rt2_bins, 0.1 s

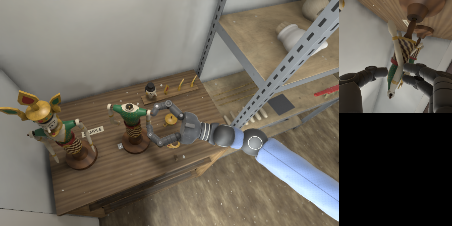R 751 -115 195, 60 80 0, -78 58 -24, 33, tips 0 -28 159, 15 27 160, -15 27 160. Base. Camera 464 8 801, 41 -29 -87, -44 -89 9

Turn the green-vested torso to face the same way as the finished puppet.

0 125 124 128 128 128 128 201 128 128 128 128 128 128 128 128 128 128 128 128
